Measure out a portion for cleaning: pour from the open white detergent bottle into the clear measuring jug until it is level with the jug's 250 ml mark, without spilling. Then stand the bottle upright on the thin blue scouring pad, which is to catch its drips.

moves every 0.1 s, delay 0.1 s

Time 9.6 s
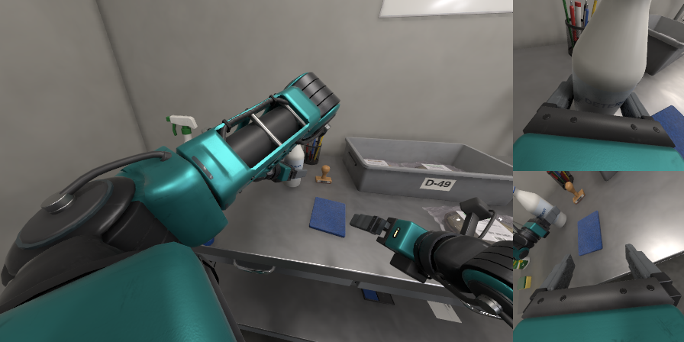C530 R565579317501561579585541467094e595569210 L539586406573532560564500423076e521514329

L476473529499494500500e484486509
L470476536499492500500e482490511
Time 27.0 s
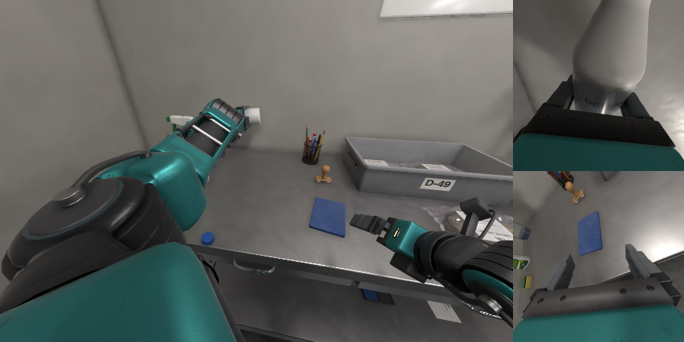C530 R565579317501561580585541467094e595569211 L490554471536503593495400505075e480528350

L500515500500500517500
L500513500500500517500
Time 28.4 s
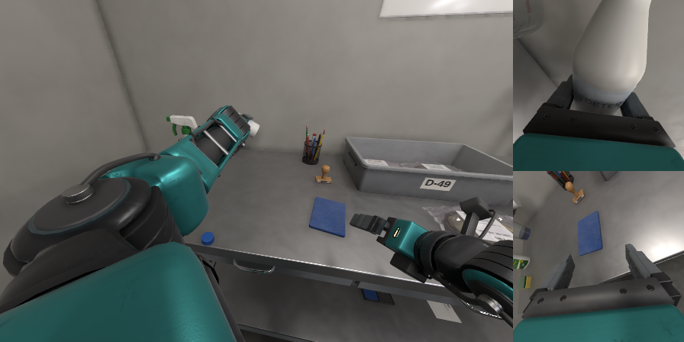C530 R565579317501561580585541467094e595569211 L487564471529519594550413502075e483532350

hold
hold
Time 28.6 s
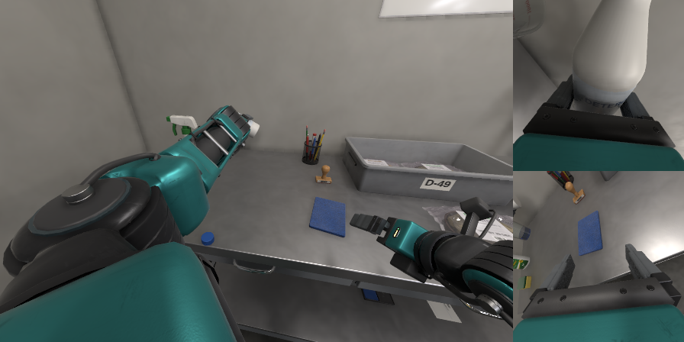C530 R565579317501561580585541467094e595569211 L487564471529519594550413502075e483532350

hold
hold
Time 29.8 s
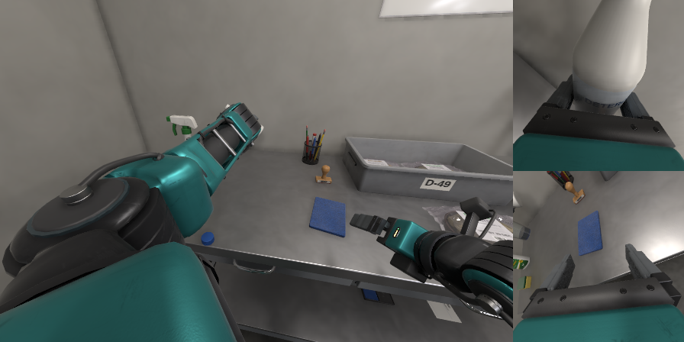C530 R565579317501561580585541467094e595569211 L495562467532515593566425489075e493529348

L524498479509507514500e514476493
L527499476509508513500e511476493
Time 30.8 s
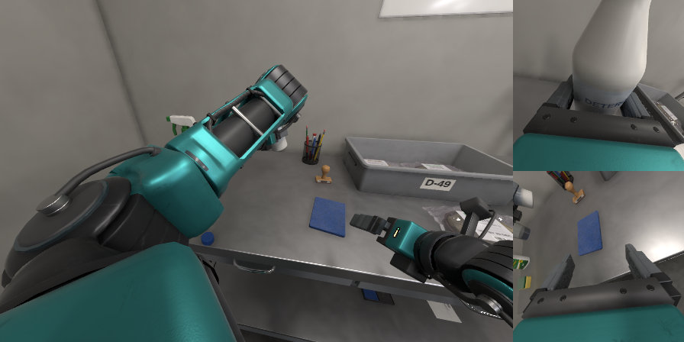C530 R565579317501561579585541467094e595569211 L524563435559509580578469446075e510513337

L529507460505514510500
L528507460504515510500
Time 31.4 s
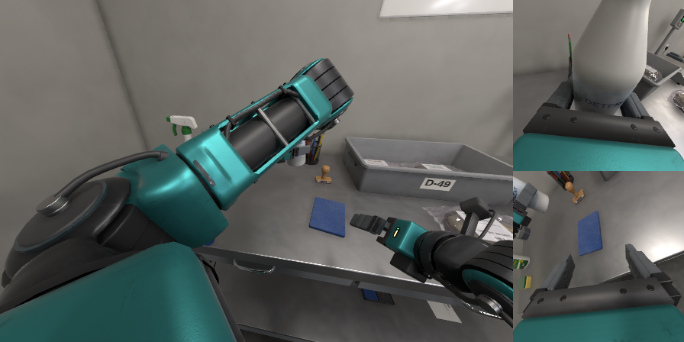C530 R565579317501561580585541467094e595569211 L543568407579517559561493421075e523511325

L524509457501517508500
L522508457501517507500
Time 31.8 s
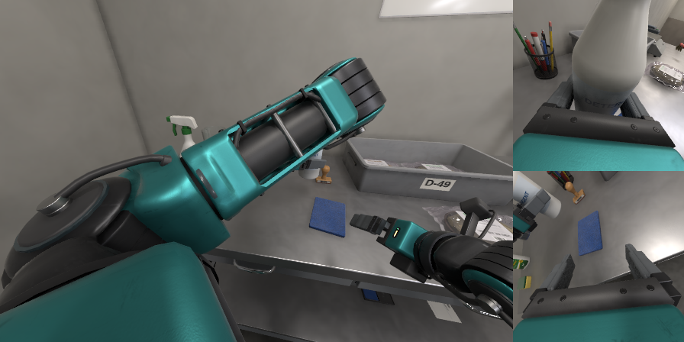C530 R565579317501561580585541467094e595569211 L553571388589526538540500408075e530511317

L517509457499518502500e507503490
L515509456499518502500e508505489
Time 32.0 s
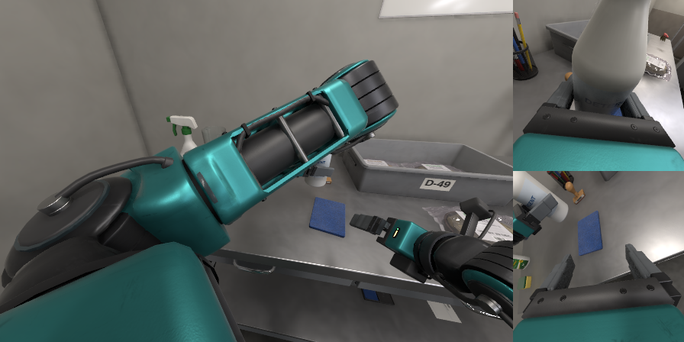C530 R565579317501561580585541467094e595569211 L558573376593528523523501403075e533512312

L513512457499516502500e509507488
L511514459499514502500e509508488
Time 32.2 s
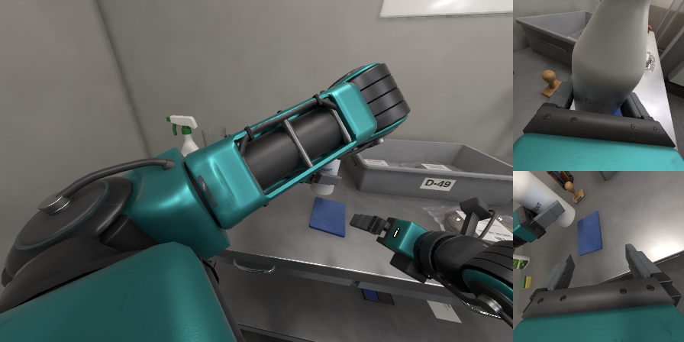C530 R565579317501561579585541467094e595569211 L560575369595529513514500401075e534513311

L507513467500510501500
L505510477500505500500
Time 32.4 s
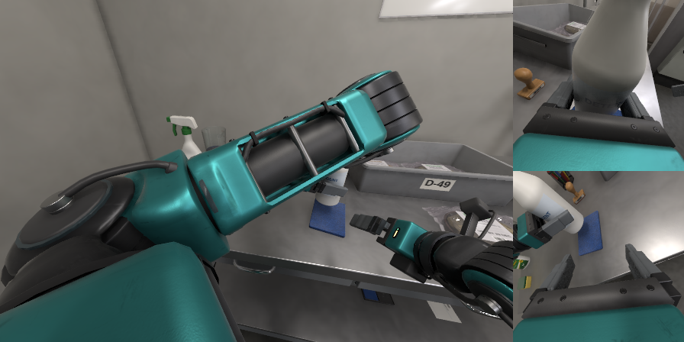C530 R565579317501561580585541467094e595569211 L563579360595531504504500400075e536515308

L503506488
L501501497500501500500
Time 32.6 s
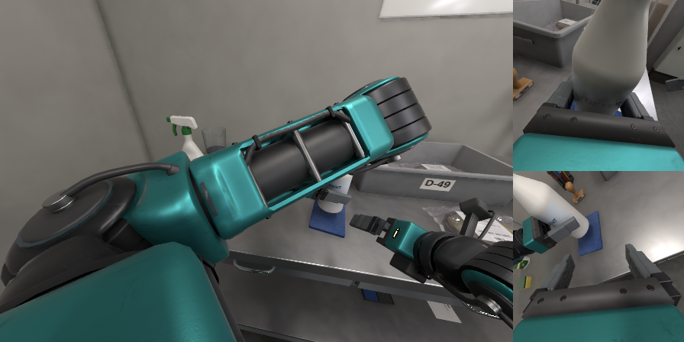C530 R565580317501561580585541467094e595569211 L564581356595531502502500400075e538516306

hold
hold
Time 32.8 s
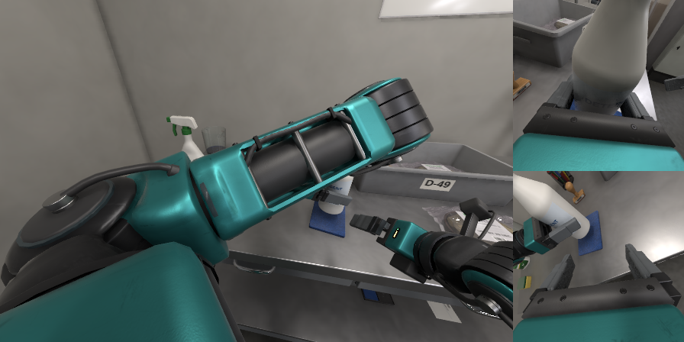C530 R565580317501561580585541467094e595569211 L564581356595531501501500400075e538516306

hold
hold
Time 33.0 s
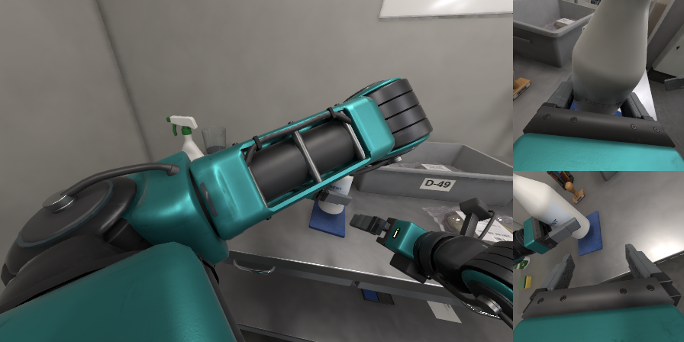C530 R565580317501561580585541467094e595569211 L564581356595531501501500400075e538516306

hold
hold
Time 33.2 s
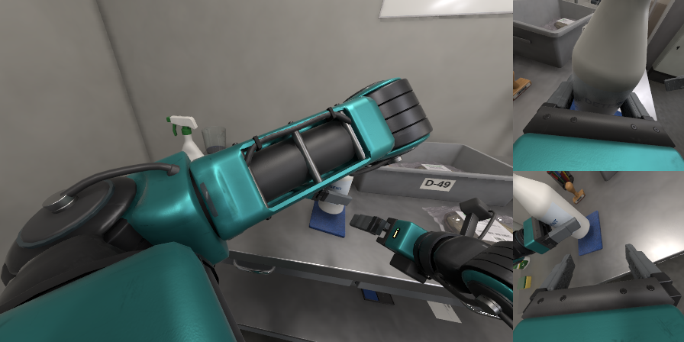C530 R565580317501561580585541467094e595569210 L564581356595531501501500400075e538516306

hold
L500506500
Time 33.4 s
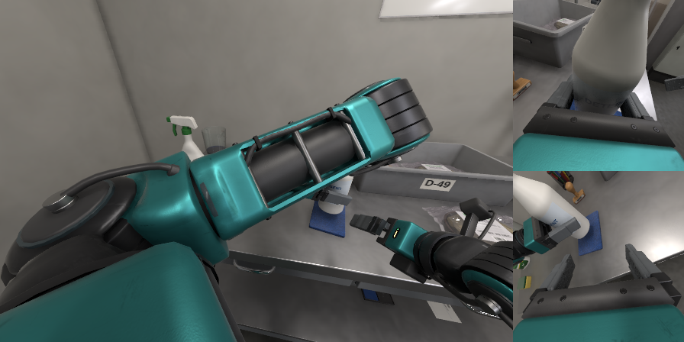C530 R565580317501561580585541467094e595569211 L564581356595531501501500400075e538516306

L500512500
L500514500
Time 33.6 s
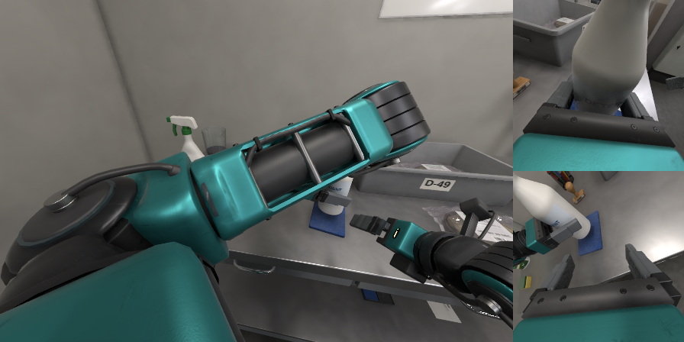C530 R565580317501561580585541467094e595569211 L564583356595531501501500400075e538518307

L500513500
L499510500
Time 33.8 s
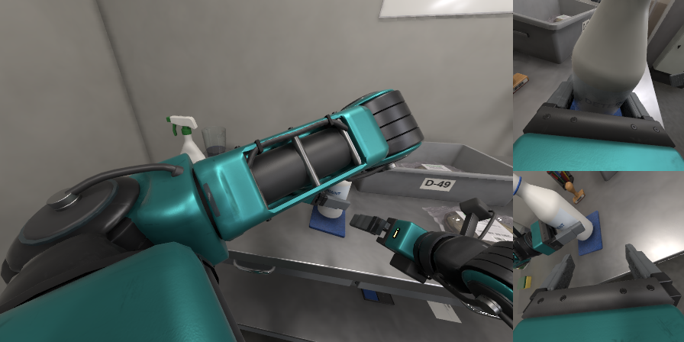C530 R565580317501561580585541467094e595569210 L564586356595530501501500400075e538519307

L499507500
L500503500
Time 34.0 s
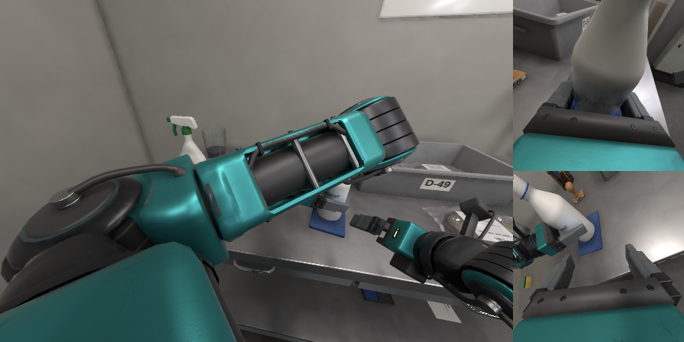C530 R565580317501561580585541467094e595569210 L564588356595530501501500400075e538522308

hold
hold
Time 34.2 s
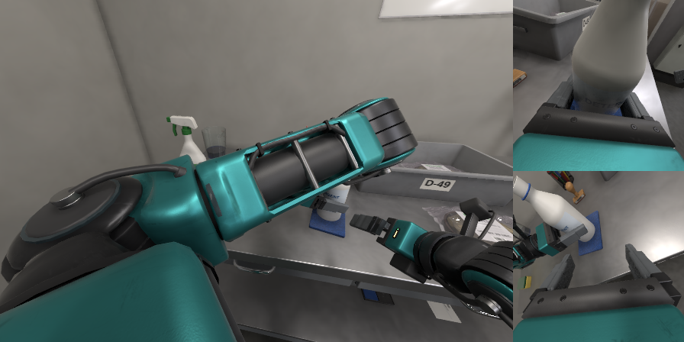C530 R565579317501561580585541467094e595569211 L564588356595530501501500400075e538522308

hold
hold
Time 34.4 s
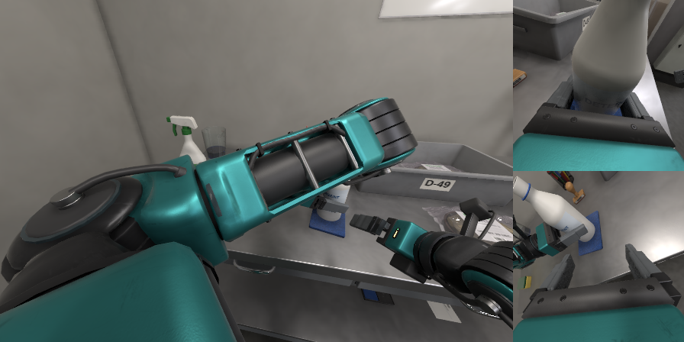C530 R565580317501561580585541467094e595569211 L564588356595530501501500400075e538522308

hold
hold
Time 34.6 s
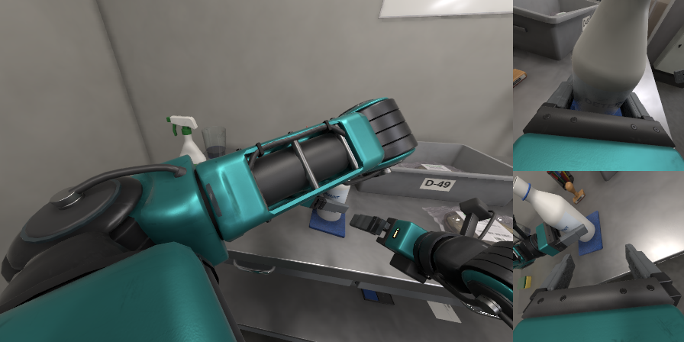C530 R565580317501561580585541467094e595569211 L564588356595530501501500400075e538522308

L500500500500500501519
hold
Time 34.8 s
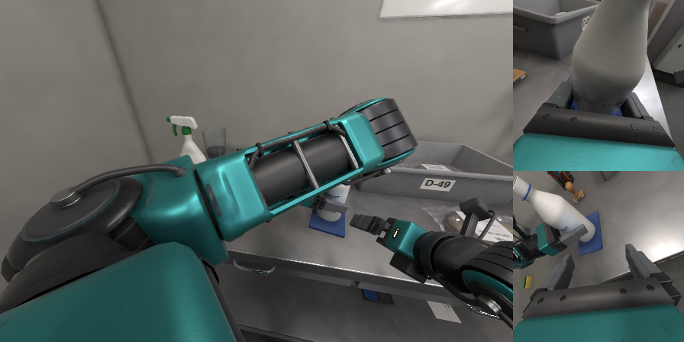C530 R565580317501561580585541467094e595569211 L564588356595531501501500400075e538522308

L500500500500500500500
hold
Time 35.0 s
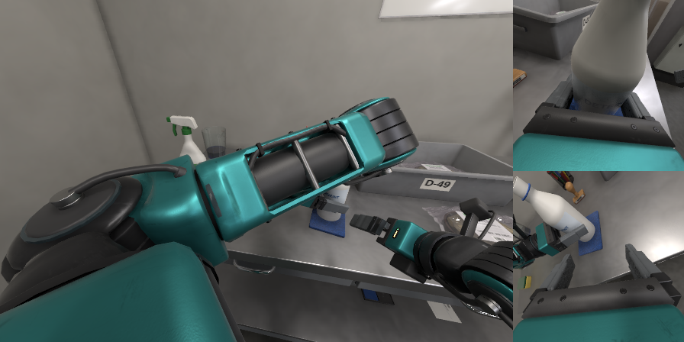C530 R565580317501561580585541467094e595569211 L564588356595531501501500400082e538522308

hold
hold
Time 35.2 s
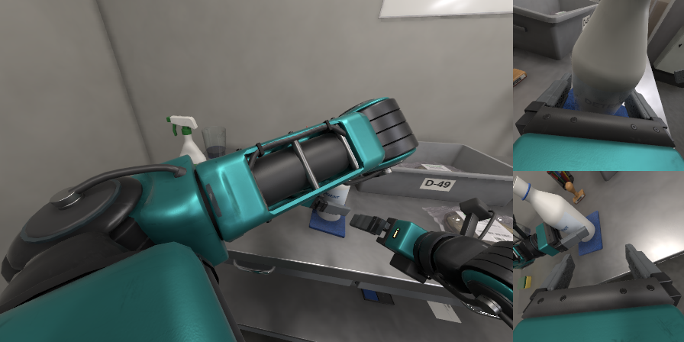C530 R565580317501561580585541467094e595569211 L564588356595531501501500400094e538522308

L497500500
L489498500
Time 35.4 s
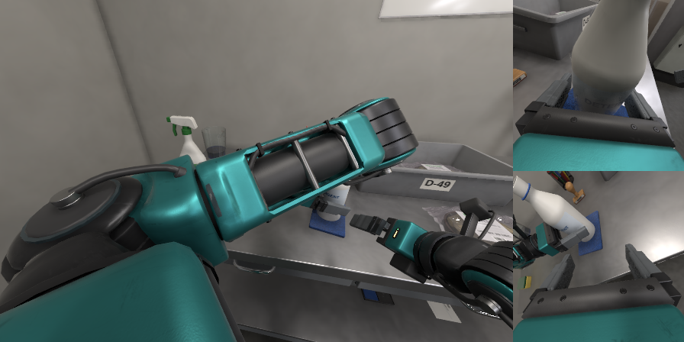C530 R565579317501561580585541467094e595569211 L563588356595531501501500400094e538522308

L480496500
L471494499
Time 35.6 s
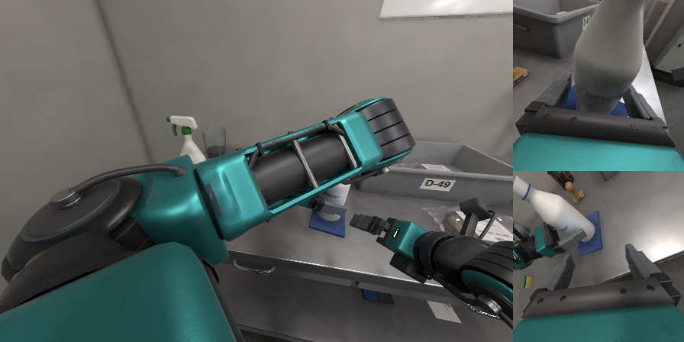C530 R565579317501561580585541467094e595569211 L559587356595531501501500400094e537522309

L465492499
L462488500e490495516
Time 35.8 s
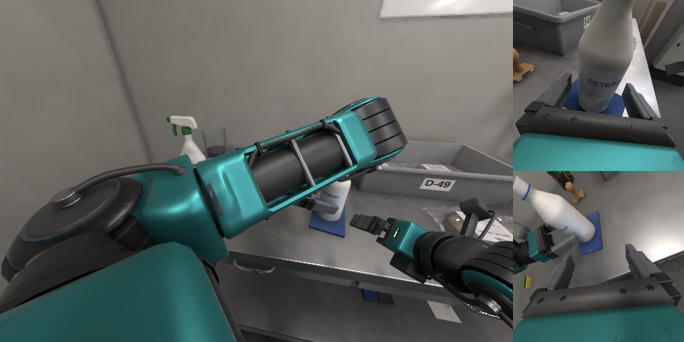C530 R565579317501561580585541467094e595569211 L553586356595531501501500400094e537522310

L463486500e484486521
L466484500e480480522
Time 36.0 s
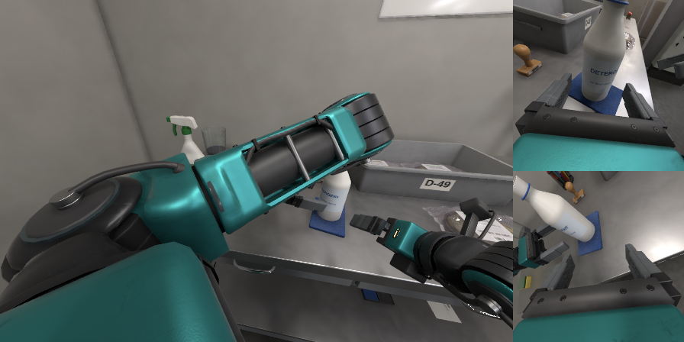C530 R565579317501561580585541467094e595569211 L544583356595531501501500400094e535521314

L470484500e479478520
L478487500e482481515
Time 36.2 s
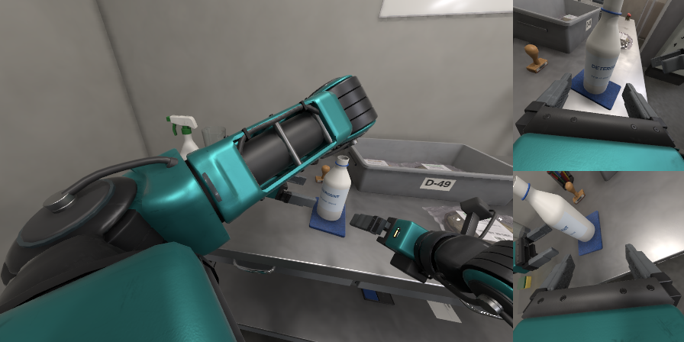C530 R565579317501561580585541467094e595569211 L536578356595531501501500400094e528514321

L487491499e486485510
L495496499e493492504
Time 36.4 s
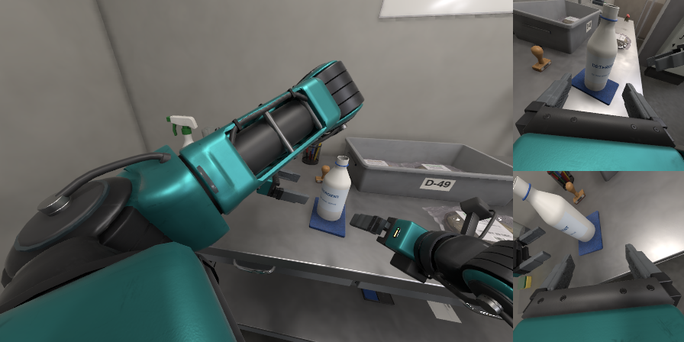C530 R565579317501561580585541467094e595569211 L533577356595531501501500400094e526512322

L499499500
hold
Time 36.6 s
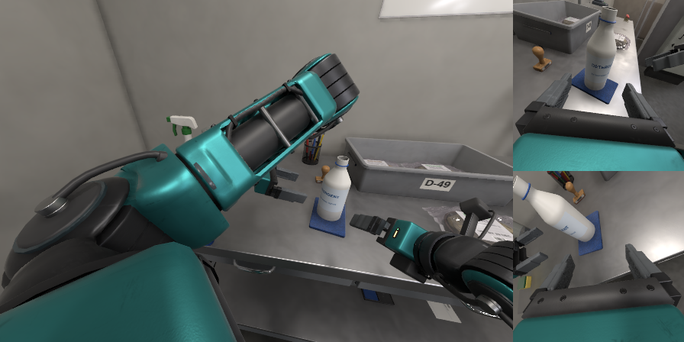C530 R565579317501561580585541467094e595569211 L532576355595531501501500400094e524510323

hold
hold
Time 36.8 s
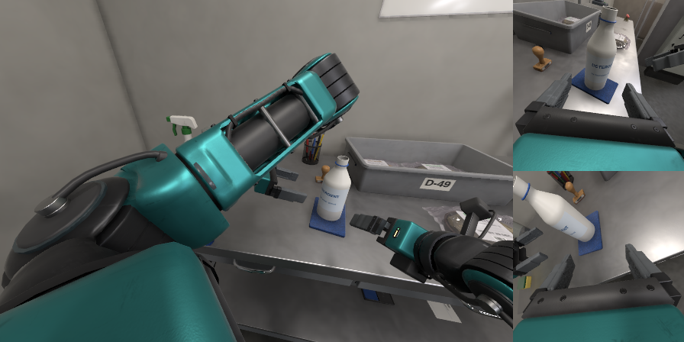C530 R565579317501561580585541467094e595569211 L532576356595531501501500400094e524510323

hold
hold
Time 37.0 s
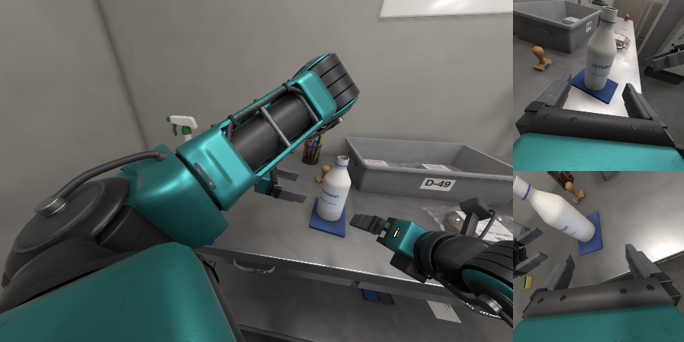C530 R565579317501561580585541467094e595569211 L532576356595531501501500400094e524510323

hold
hold
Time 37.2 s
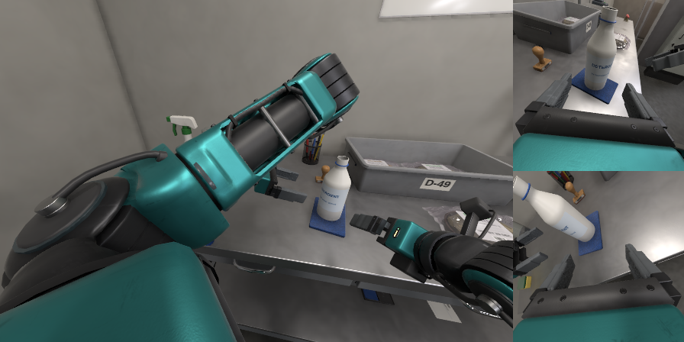C530 R565579317501561580585541467094e595569211 L532576356595531501501500400094e524510323

hold
hold
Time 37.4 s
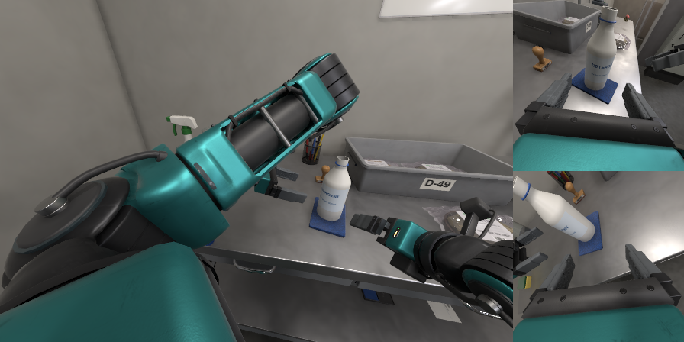C530 R565579317501561580585541467094e595569211 L532576356595531501501500400094e524510323

hold
hold
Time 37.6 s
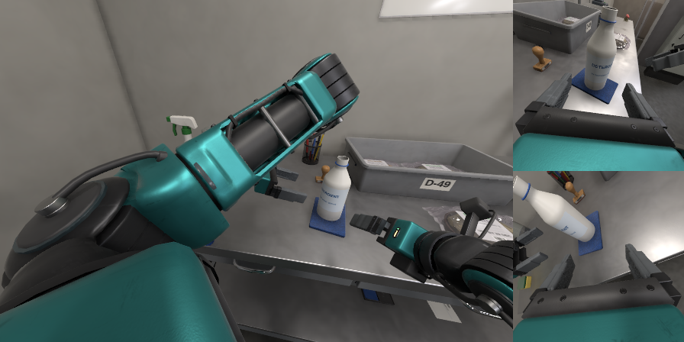C530 R565579317501561580585541467094e595569211 L532576356595531501501500400094e524510323

hold
hold
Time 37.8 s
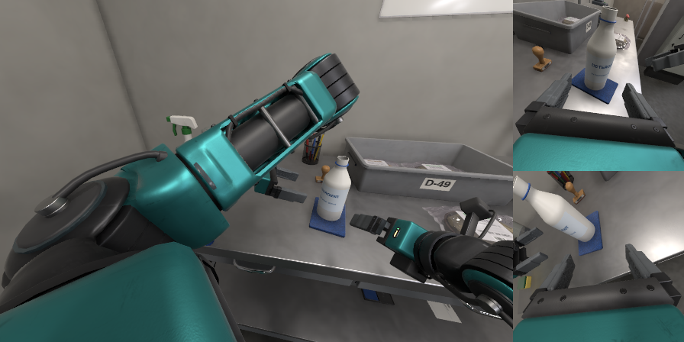C530 R565579317501561580585541467094e595569211 L532576356595531501501500400094e524510323

hold
hold
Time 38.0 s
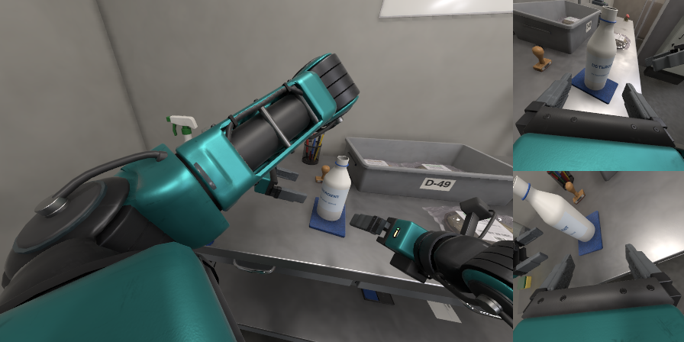C530 R565579317501561580585541467094e595569211 L532576356595531501501500400094e524510323

hold
hold
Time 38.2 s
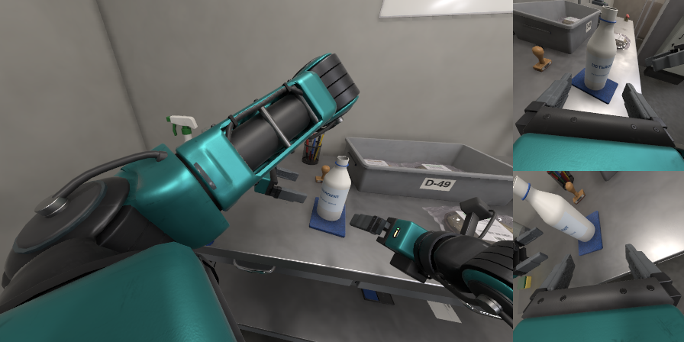C530 R565579317501561580585541467094e595569211 L532576356595531501501500400094e524510323

hold
hold
